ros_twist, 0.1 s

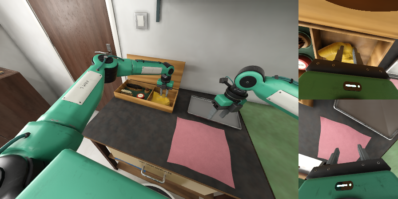R 537 -165 137, -3 9 -100, 52 -85 -10, 60. L 744 136 28, 0 0 -100, -2 -100 0, 30. Camera 134 29 522, 70 26 -67, 35 -94 0

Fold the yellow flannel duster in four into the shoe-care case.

right_twist: {linear: {x: -0.035, y: -0.022, z: -0.031}, angular: {x: 0.01, y: 0.01, z: 0.53}}
right_gripper: {position: 0.060}
left_twist: {linear: {x: -0.019, y: 0.002, z: 0.198}, angular: {x: 0.00, y: 0.00, z: 0.00}}
left_gripper: {position: 0.030}
